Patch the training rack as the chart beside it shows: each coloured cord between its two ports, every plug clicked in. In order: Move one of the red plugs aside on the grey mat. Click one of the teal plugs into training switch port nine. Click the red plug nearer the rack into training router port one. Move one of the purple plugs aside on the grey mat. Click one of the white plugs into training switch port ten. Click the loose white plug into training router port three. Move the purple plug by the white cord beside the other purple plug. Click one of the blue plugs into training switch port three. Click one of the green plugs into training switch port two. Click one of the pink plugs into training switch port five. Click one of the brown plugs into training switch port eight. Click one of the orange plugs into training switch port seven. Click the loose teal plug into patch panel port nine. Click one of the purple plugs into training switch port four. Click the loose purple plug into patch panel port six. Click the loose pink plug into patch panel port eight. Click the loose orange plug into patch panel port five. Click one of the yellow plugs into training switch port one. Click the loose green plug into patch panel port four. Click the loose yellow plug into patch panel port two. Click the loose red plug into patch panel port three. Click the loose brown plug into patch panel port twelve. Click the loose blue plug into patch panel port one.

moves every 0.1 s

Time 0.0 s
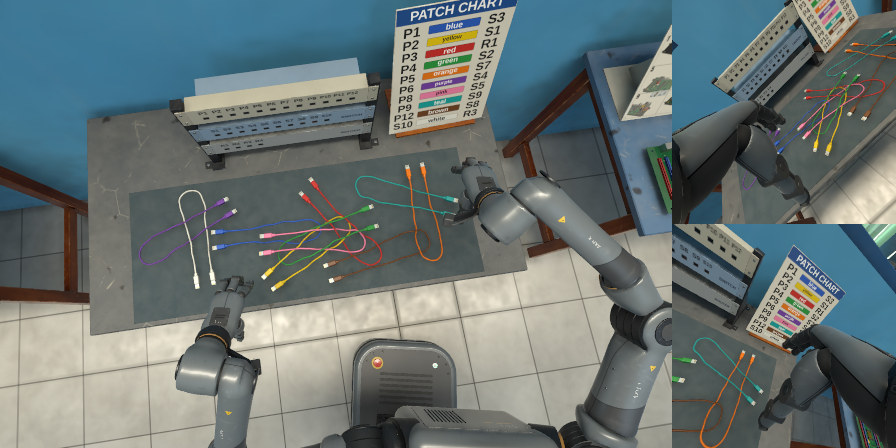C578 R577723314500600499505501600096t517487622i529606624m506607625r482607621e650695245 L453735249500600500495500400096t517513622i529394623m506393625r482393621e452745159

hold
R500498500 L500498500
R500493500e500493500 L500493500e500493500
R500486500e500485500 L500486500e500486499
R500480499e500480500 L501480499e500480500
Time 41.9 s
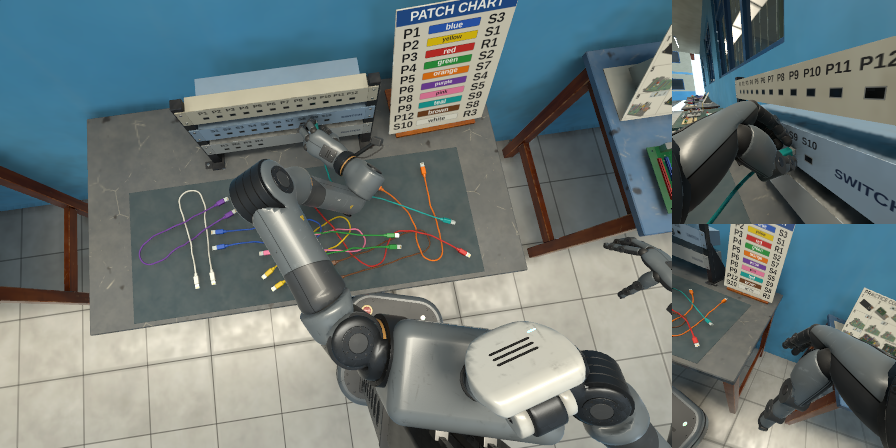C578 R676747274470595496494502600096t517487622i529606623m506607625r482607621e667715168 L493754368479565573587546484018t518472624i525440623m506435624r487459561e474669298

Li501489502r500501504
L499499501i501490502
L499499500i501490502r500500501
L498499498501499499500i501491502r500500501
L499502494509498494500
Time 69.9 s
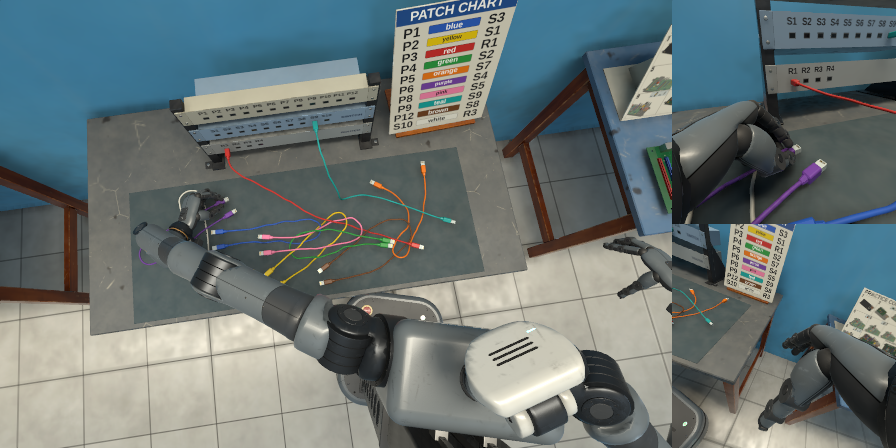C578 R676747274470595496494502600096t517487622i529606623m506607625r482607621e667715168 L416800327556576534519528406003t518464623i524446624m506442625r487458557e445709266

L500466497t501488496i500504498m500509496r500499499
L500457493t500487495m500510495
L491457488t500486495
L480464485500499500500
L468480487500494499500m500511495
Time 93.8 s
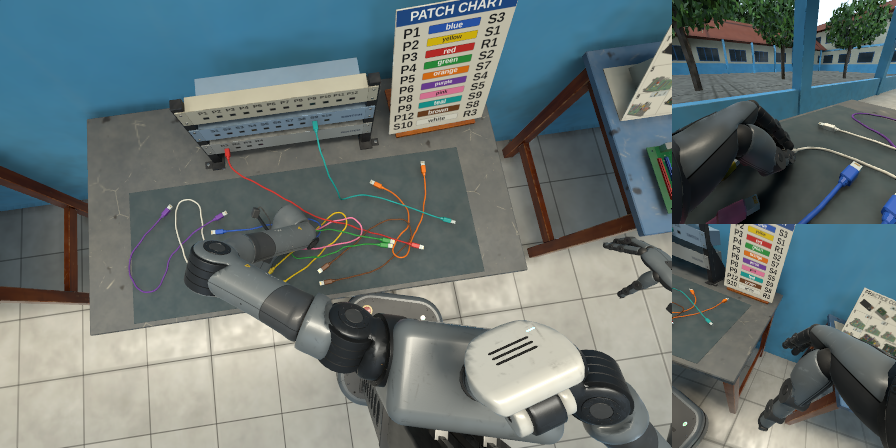C578 R676747274470595496494502600096t517487622i529606623m506607625r482607621e667715168 L436799278433573487512529595002t519463623i524448624m506442625r486457556e445700269

Lt499489497i500501500m500511495
L500502500t499487495i500502499m500511494
Lt500485495i500503499m500512494
Lt500488496m500511495
Lt500495499i500501500m500505498
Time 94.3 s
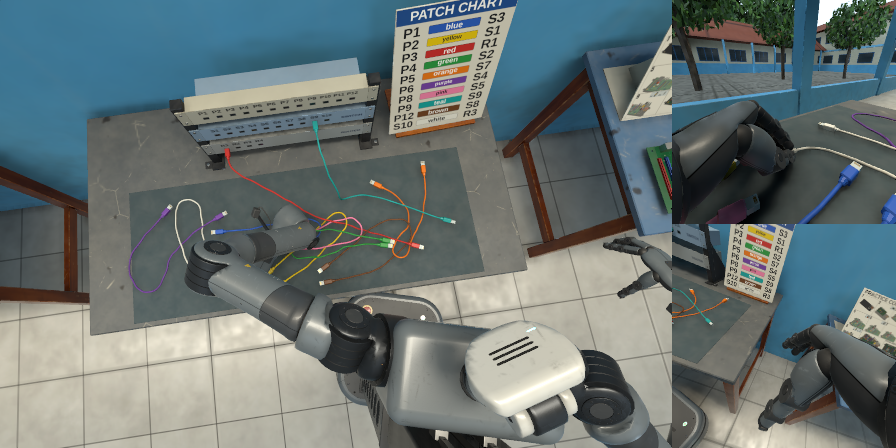C578 R676747274470595496494502600096t517487622i529606623m506607625r482607621e667715168 L436799278433573487512529595002t519463623i524448624m506442625r486457556e445700269

L500501500t500501500i500499500m500499500
Lt500501500
Lt500502500i500498500m500498500
Lt500502499i500497500m500498499
Lt500504499i501494500m500496499
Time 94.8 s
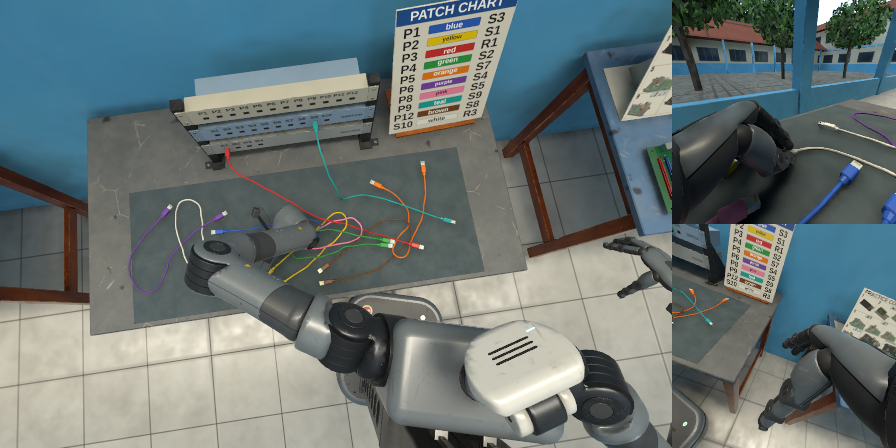C578 R676747274470595496494502600096t517487622i529606623m506607625r482607621e667715168 L436799278433573487513529595007t519466623i524446624m506439625r486457556e445700269

Lt499506500i501489501m500495500r500501505
Lt499504501r500503506
Lt499502501m500499500r500502507
Lr500501505
L500499500t499500500r500500504
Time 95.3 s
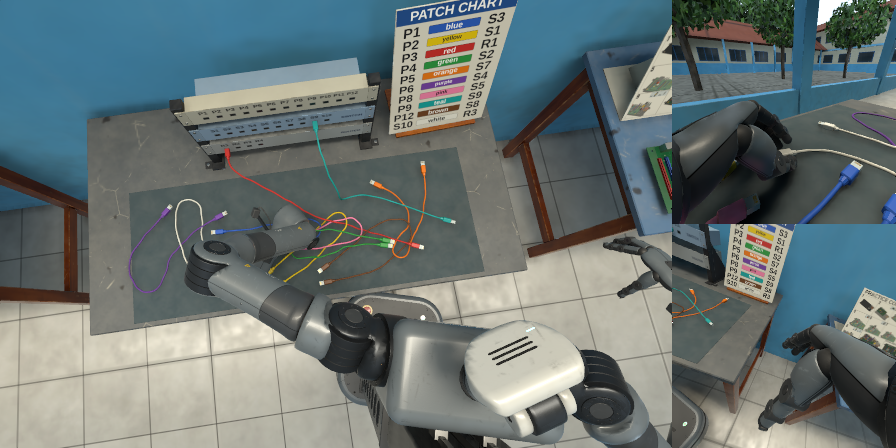C578 R676747274470595496494502600096t517487622i529606623m506607625r482607621e667715168 L436799278433573487512529595020t518471624i525435625m506435625r487460564e445700269

hold
L500498500
L500498500
hold
hold
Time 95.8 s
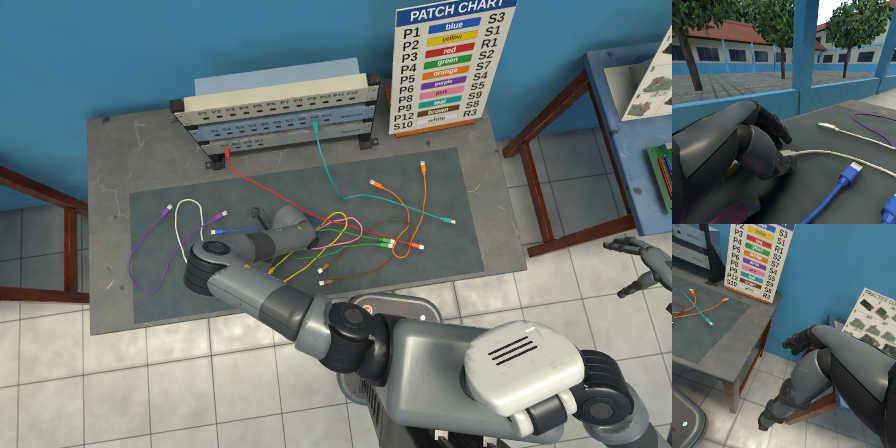C578 R675747274470595496494502600096t517487622i529606623m506607625r482607621e667715168 L436798278433573487513529595020t517471624i525435625m506435624r487460566e445699269

L500489500
L500479500500498500500
L500478500500490500500
L500482501500482500500
L499487502500477500500
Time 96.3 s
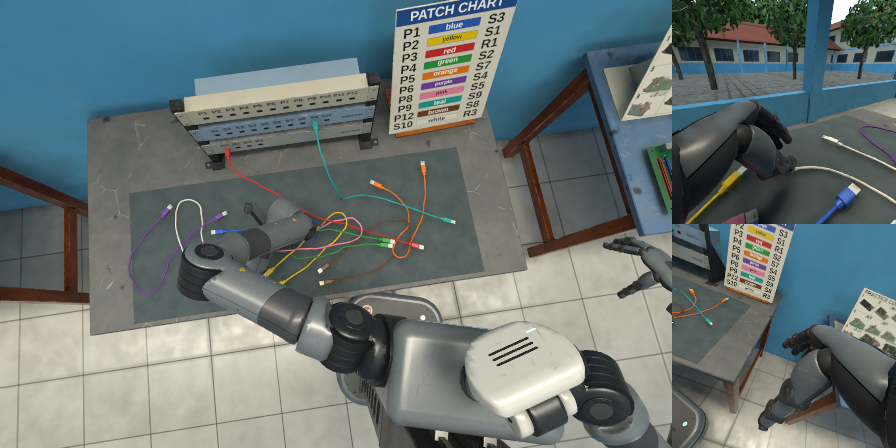C578 R676747274470595496494502600096t517487622i529606623m506607625r482607621e667715168 L436791278435573480503529596020t517471624i525435625m506435624r487460566e443694267

L498489503500473500500e502493506
L498491503500472499500e502495506
L499491503500472499500e500498502
L498491501500473499500
L497490501500473500500
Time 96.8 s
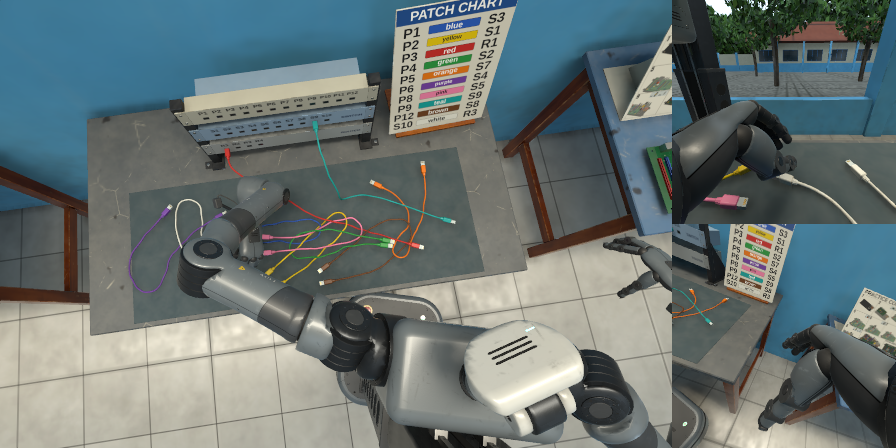C578 R676747274470595496494502600096t517487622i529606623m506607625r482607621e667715168 L436784279455573449453529583020t517471624i525435625m506435624r487460566e444692268

L497490502500473500500
L497491502500473499500
L497491501500473499500
L496491500500472500500
L494491500500473500500
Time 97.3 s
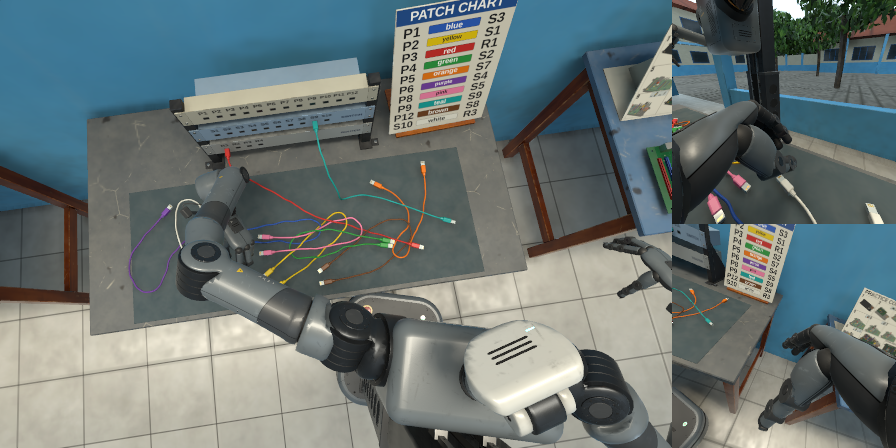C578 R675747274470595496494502600096t517487622i529606623m506607625r482607621e667715168 L436779279486573433418529549020t517471624i525435625m506435624r487460566e443692267

L492492500500473499500
L491493500500473499500
L490494500500473500500
L489496500500473500500
L489499500500473500500
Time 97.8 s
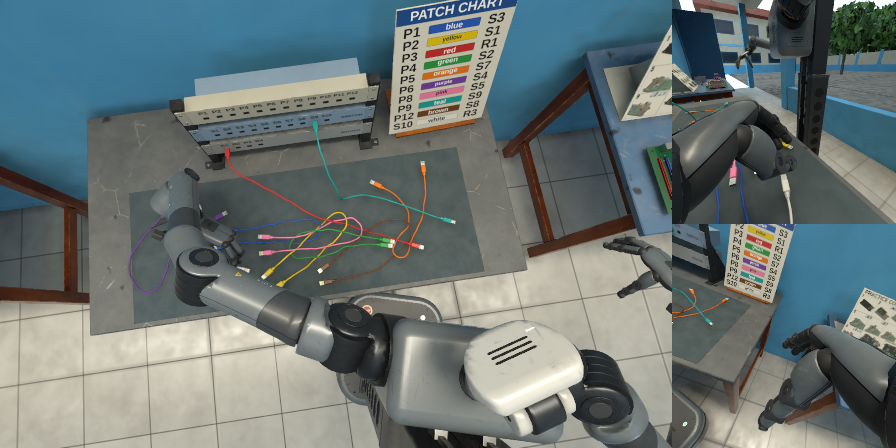C578 R675747274470595496494502600096t517487622i529606623m506607625r482607621e667715168 L432776279517573434404529507020t517471624i525435625m506435624r487460566e442694264

L490502499501475500500
L492505499501477500500
L494506499500477500500
L495507499500478499500
L495507497500478500500
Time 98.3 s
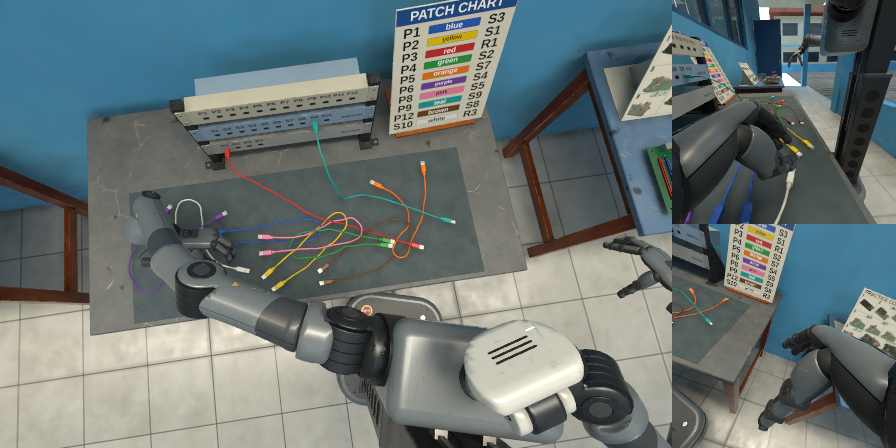C578 R676747274470595496494502600096t517487622i529606623m506607625r482607621e667715168 L429778280547573450413529460020t517471624i525435625m506435624r487460566e440700257

L496508497500476500500
L496508498500474500500
L497509498501474500500
L498510498501476500500
L498514498500483500500e501512471
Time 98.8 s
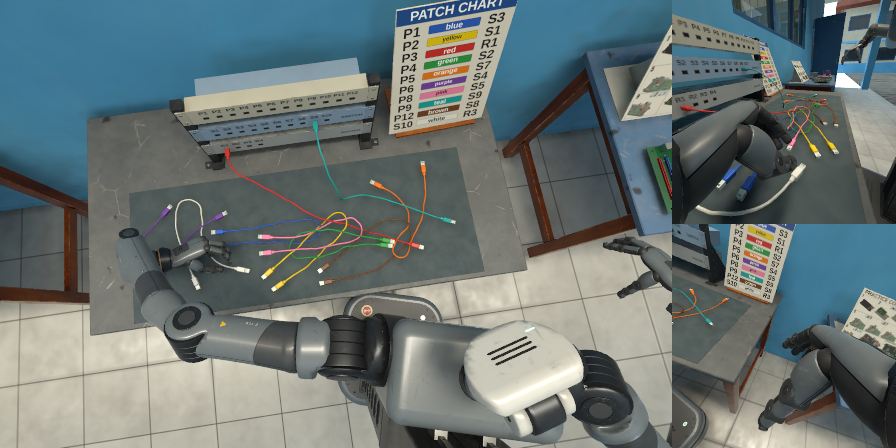C578 R675747274470595496494502600096t517487622i529606623m506607625r482607621e667715168 L427782279563573474437529428020t517471624i525435625m506435624r487460566e437704237

L499517499500490500500e503517483
L500515500e504515493
L501509501500499500500e502510498
L501504501
hold
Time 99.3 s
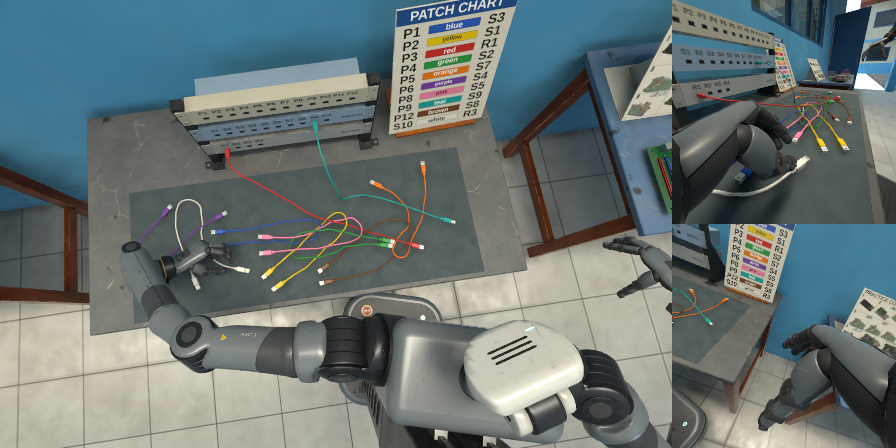C578 R675747274470595496494502600096t517487622i529606623m506607625r482607621e667715168 L427789280566573483448529420020t517471624i525435625m506435624r487460566e438711232

L500500499
hold
L501501499
L506504498500499500500
L511508496500497500500e501503484
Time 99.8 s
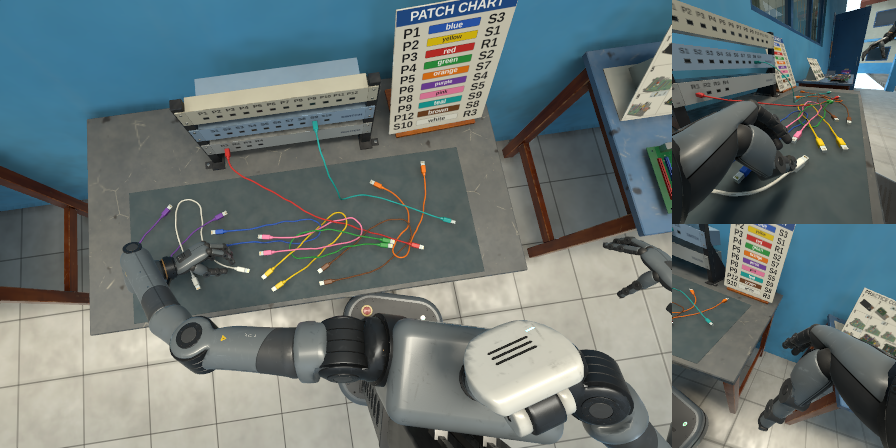C578 R675747274470595496494502600096t517487622i529606623m506607625r482607621e667715168 L428790279566573483448528420020t517471624i525435625m506435624r487460566e438711231

L515514495501496500500e503508479
L514519495501496500500e505512482
L510519497500497500500e506517488
L505517499e507518495
L501512500e505514500
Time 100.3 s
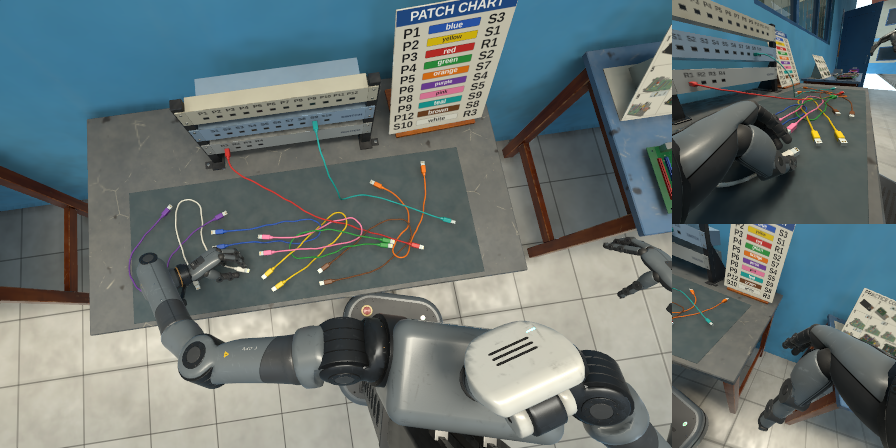C578 R675747274470595496494502600096t517487622i529606623m506607625r482607621e667715168 L434798277567573487452529417020t517471624i525435625m506435624r487460566e441718224

L500507500e503509501
Lt498501500
Lt497502500
Lt497503501
Lt496504501
Lt497501501i500503500m500503500
Lt497498500i500505500m500505500
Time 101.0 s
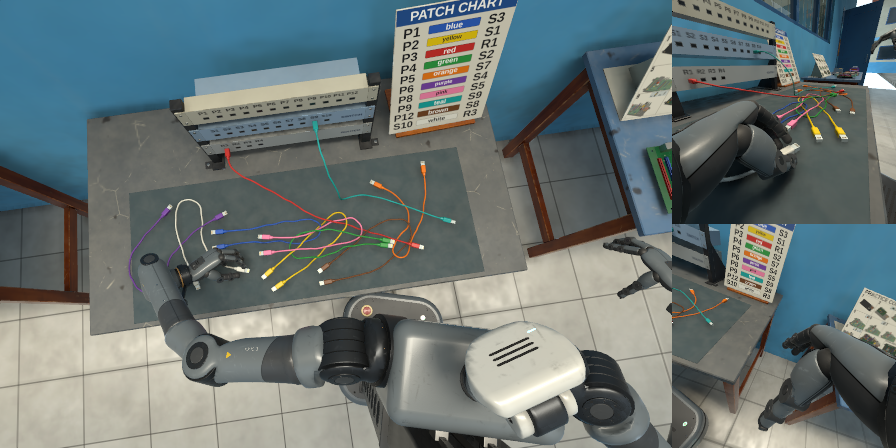C578 R676747274470595496494502600096t517487622i529606623m506607625r482607621e667715168 L434799277567573487452529417017t519469623i525436625m506435624r487460566e442720224

Lt498497500m500505500
L502504501t498497500i500505500m500505500e503506498
Lt498497500i500505500m500505500
Lt498497500i500505500m500505500
Lt498502500i499506500m500499500
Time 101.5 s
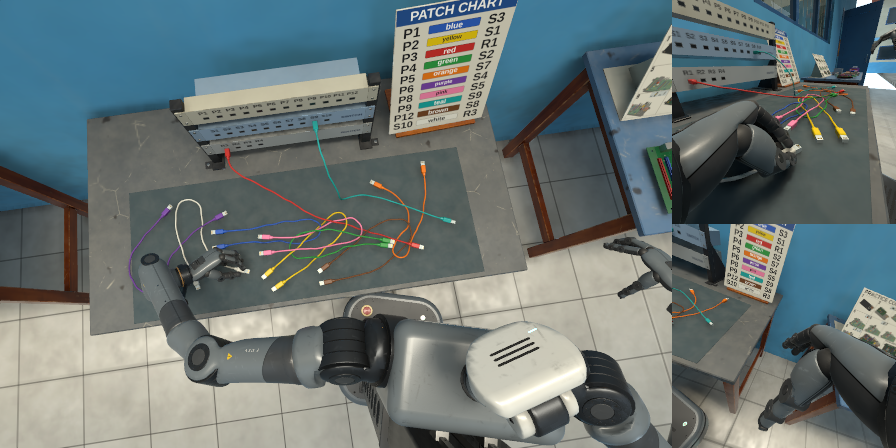C578 R676747274470595496494502600096t517487622i529606623m506607625r482607621e667715168 L434799277567573487452529417008t519467624i524443625m506442624r487460566e442721223

Lt498499500i500501500m500501500
Lt499492498i500503498m500503499r500500499
Lt499486496i500506497m500506498r500500497
Lt500483494i499509496m500508496
Lr500500497
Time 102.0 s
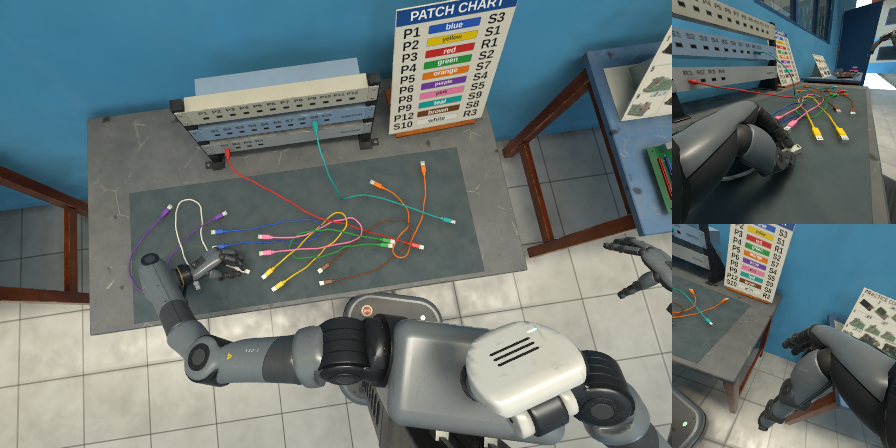C578 R676747274470595496494502600096t517487622i529606623m506607625r482607621e667715167 L434800278567573487452529417005t518465623i524444625m506442624r487460564e442721223

Li499510497m500509497r500500497
Li499510496r500500497
Lr500500497
hold
Lm500508497r500499497
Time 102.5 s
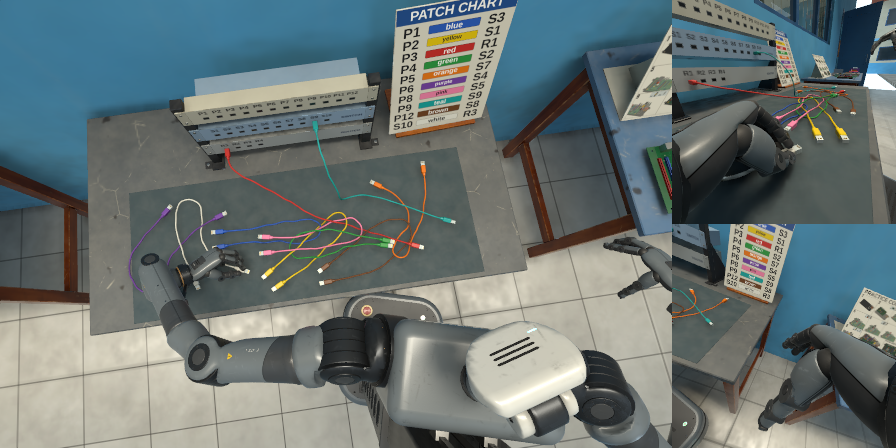C578 R676747274470595496494502600096t517487622i529606623m506607625r482607621e667715167 L434799278567573487452530417005t518464623i524444625m506442624r487460560e442721223

hold
hold
L501494499r500499499e501500490
L501483498499499500500e502496479
L501467496500493500500i500505498m500510495r500499499e503488462
L502455494500487499500t500491497i500500501m500509496r500499499e509485448
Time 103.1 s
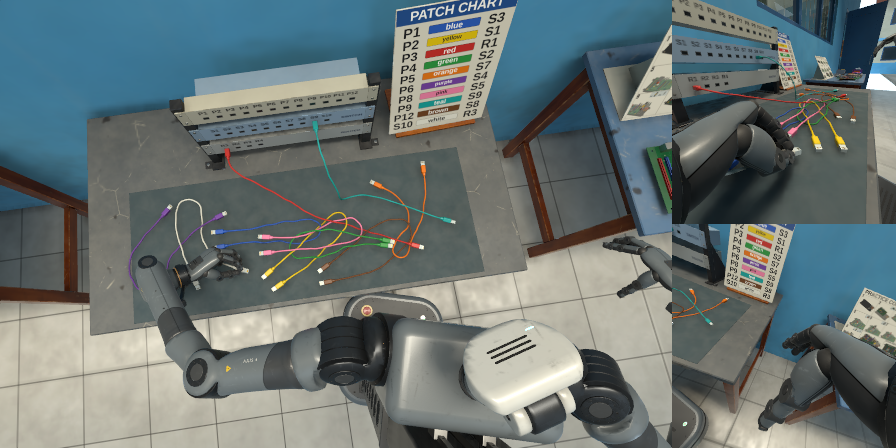C578 R675747274470595496494502600096t517487622i529606623m506607625r482607621e667715167 L435792277568573490456529415002t519463623i524449623m506441625r487458557e443718214

L504450498500482499500t500490497e517490444
L506451506501478499500t500488496i500501499m500510495e524497446
L508456518501476499500t501487495i500503498e528506455
L511460527500475499500t501486495i500504498m500511494e530514465
L513463532501476499500e530518474
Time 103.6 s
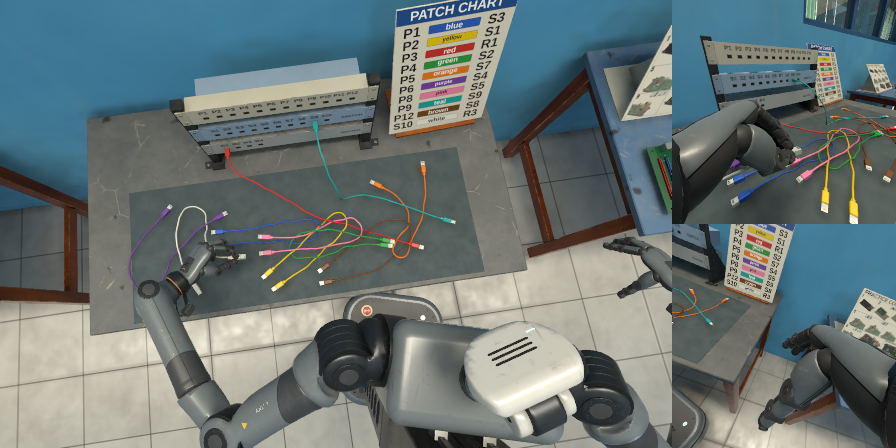C578 R675747274470595496494502600096t517487622i529606623m506607625r482607621e667715168 L438767284566573517493529405002t519463623i524448623m506442625r486457556e456718188

L516466534501476500500e529521481
L520469535500476500500e528521485
L523473535501476500500e525519490
L528480532501478500500e523517493
L532485530501480500500e517510493
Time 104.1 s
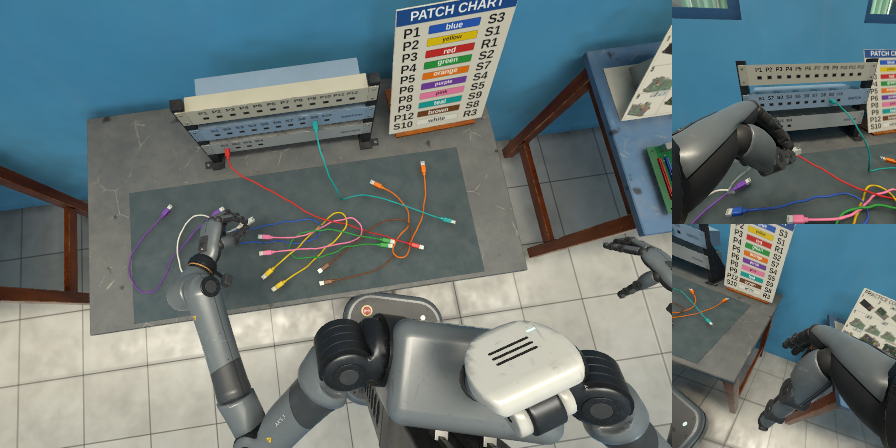C578 R675747274470595496494502600096t517487622i529606623m506607625r482607621e667715168 L448751303552573544533529410002t519463623i524448623m506442625r486457556e469728181

L529490524501484500500
L522495516501489500500e507504498
L516499511501491500500e500497498
L512500510500491501500t499489496i500501500m500510495e486479496
L515500510500493500500t499490497e477469498
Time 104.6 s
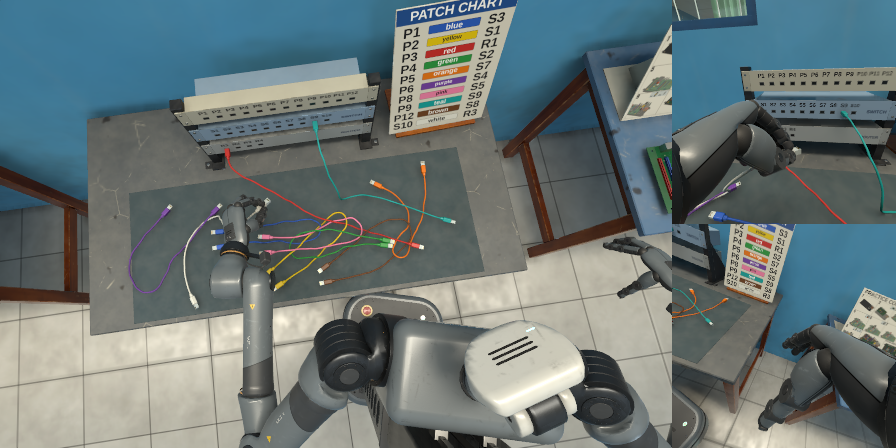C578 R676747274470595496494502600096t517487622i529606623m506607625r482607621e667715168 L458748312541573555553530421002t519463623i524448623m506442625r486457556e469725179

L519500510501494500500t499491497e486484502
L521501512501492500500m500509496e496506507
L524500516501488500500i500501500e497518514
L526500519501486500500t499490497e492519520
L530499522501485500500t499487495i500502499m500511494e486521531
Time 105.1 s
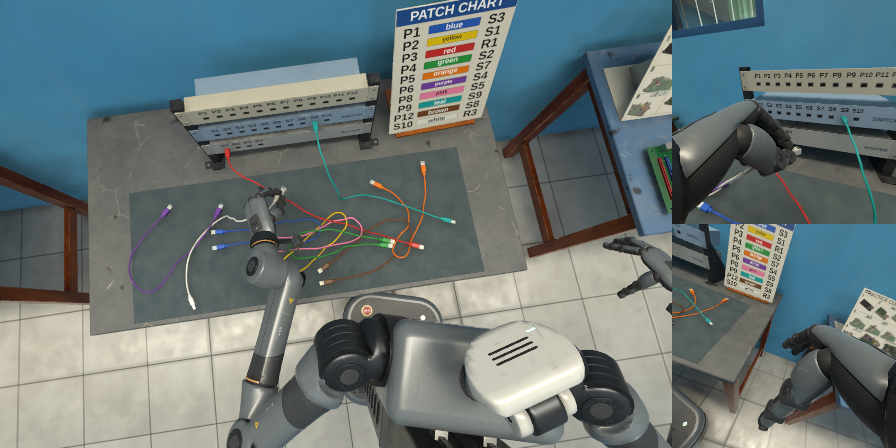C578 R676747274470595496494502600096t517487622i529606623m506607625r482607621e667715168 L471748320531573561566530431002t519464623i524448624m506442625r486457556e464726185

L536499527501482501500t499486495i500503499m500512494e489535548
L540499531501479501500e500552566
L542499532501478500500e514557578
L543500533501478500500
L541502536500479501500
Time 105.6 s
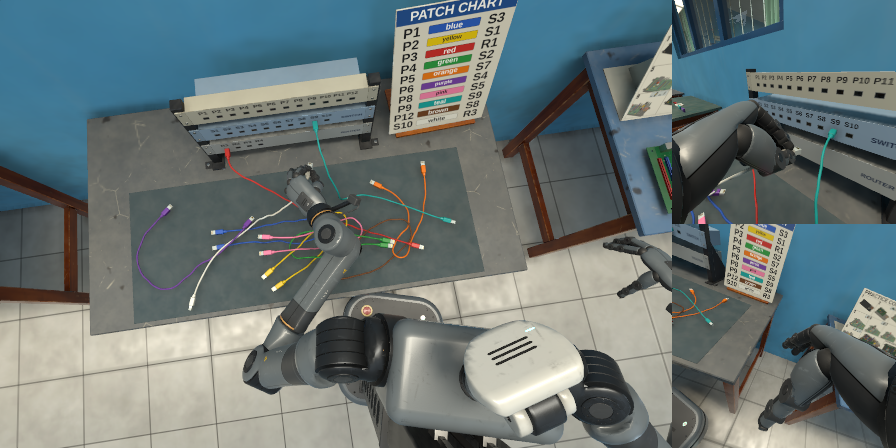C578 R675747274470595496494502600096t517487622i529606623m506607625r482607621e667715168 L491748337505571570587532461002t519463623i524449624m506442625r486457556e467752220

L535506539499479500500
L528510542500479500500
L518511541500483500500e539506557
L507510534499490500500e522498539
L499508523499495500500
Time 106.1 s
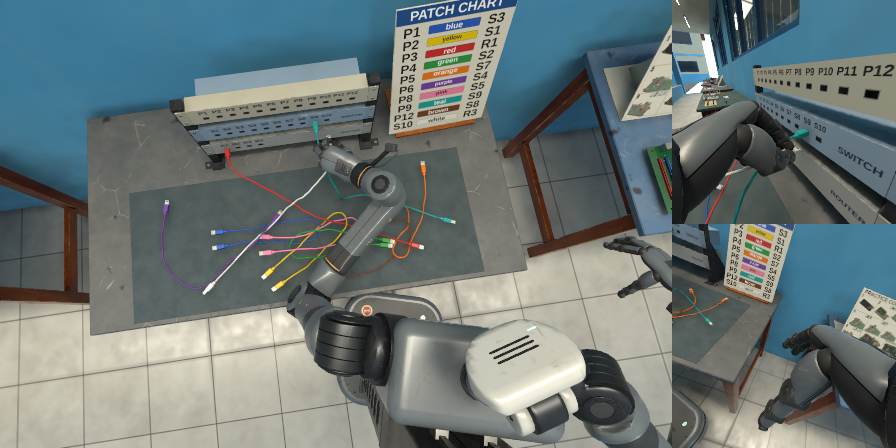C578 R676747274470595496494502600096t517487622i529606623m506607625r482607621e667715167 L503753358482572567594533491002t519463623i524449624m506442625r486457556e489760254

L497505513
L498502506t500487496i500504498m500508497
Lt499490497i500503499m500507498
Lm500507497
hold
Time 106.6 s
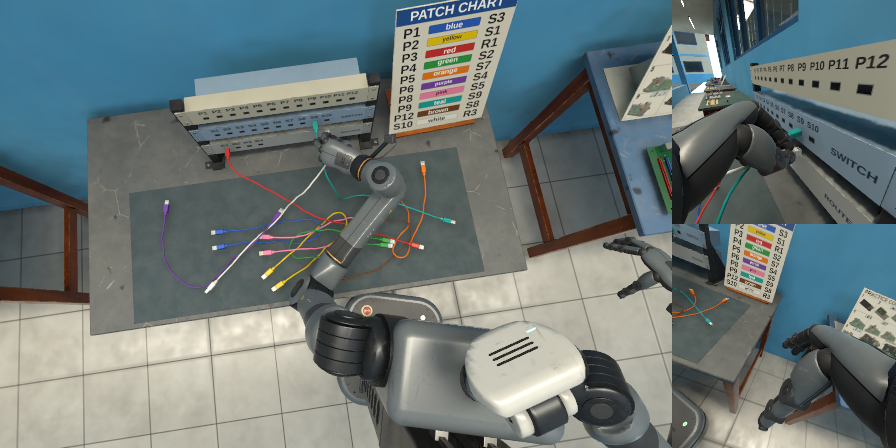C578 R676747274470595496494502600096t517487622i529606623m506607625r482607621e667715168 L502754361481572567594532492002t519463623i524449624m506441626r486457556e490759257

Lt500489497i500503499m500509496
hold
hold
L500499504503500503500
L501497508506500507500
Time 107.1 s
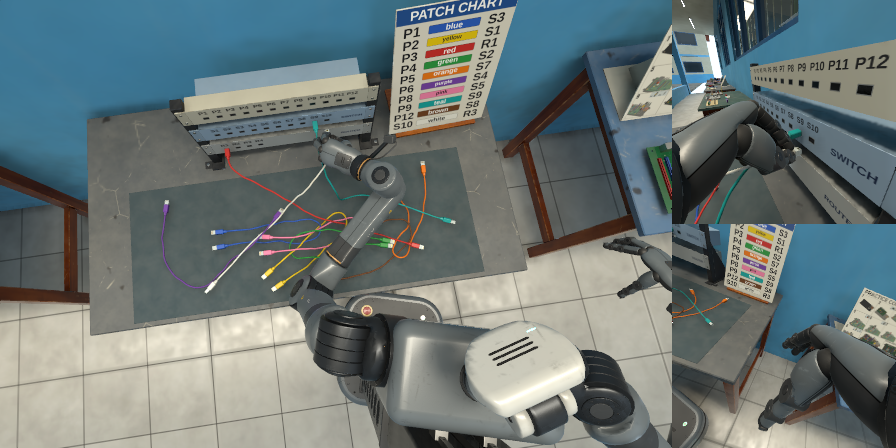C578 R676747274470595496494502600096t517487622i529606623m506607625r482607621e667715168 L502754362480571568594534493002t519463624i524449624m506441626r486457556e490759257

L501496509508500510500
L501497508507500509500
L501497506505500507500
L501497504504500504500
hold
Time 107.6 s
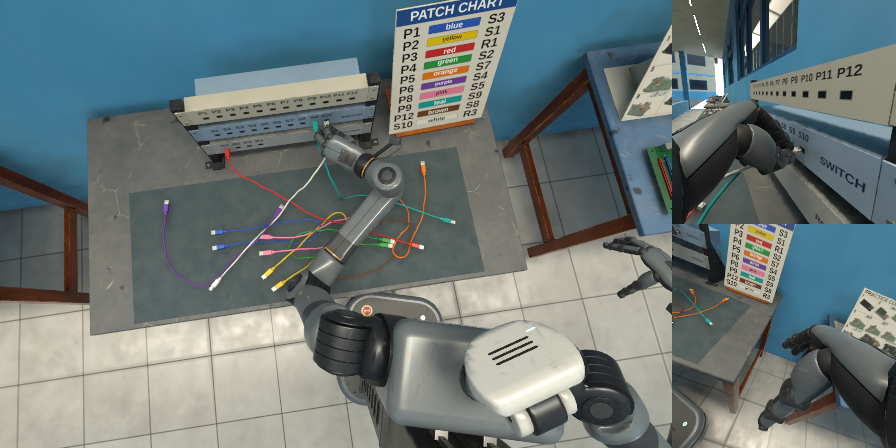C578 R676747274470595496494502600096t517487622i529606623m506607625r482607621e667715168 L503752366470559575588547497002t519463624i524449624m506441626r486457556e488758260

hold
hold
L501499500500501501500
L502499501
L501499502500501501500
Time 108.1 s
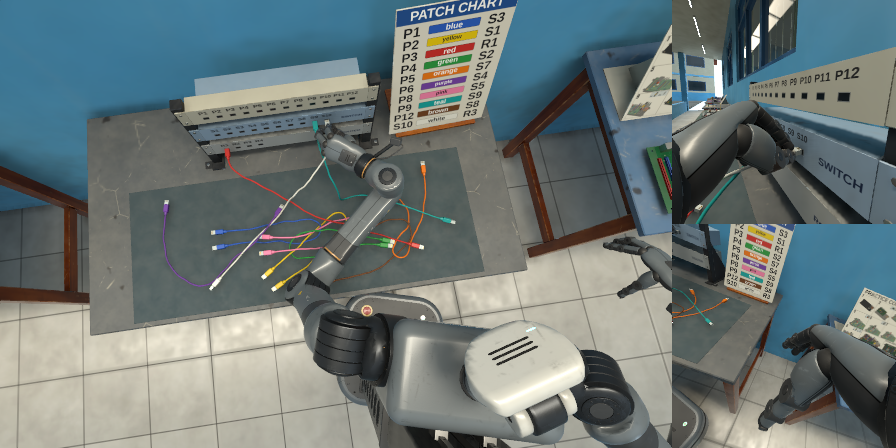C578 R675747274470595496494502600096t517487622i529606623m506607625r482607621e667715168 L503751366470558576587548497002t519463624i524449624m506441626r486457556e488758260

L500499502
L500500503
L499500504
L499500505t500488496i500504499m500510496
L499501507t500486495i500504498
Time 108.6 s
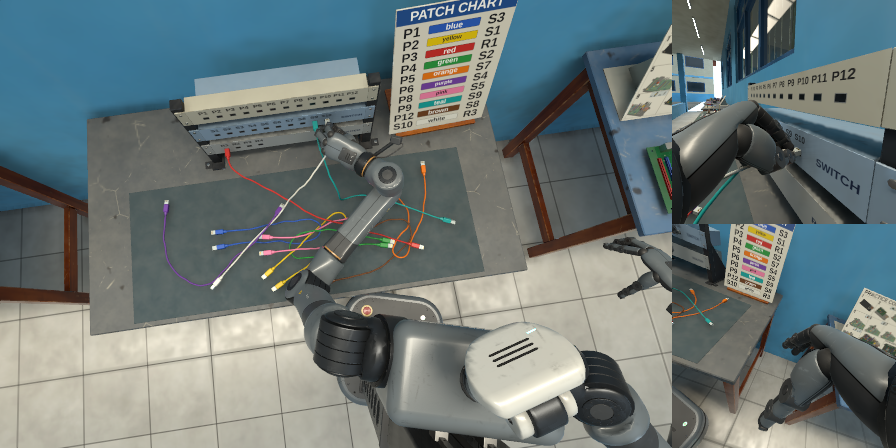C578 R676747274470595496494502600096t517487622i529606623m506607625r482607621e667715168 L503751367470558576587549496001t518463624i524450623m506441625r486457556e488758261

L499502509t501484494i500504498m500511495
L498502510t501483494
L498503510
Li500504498
hold
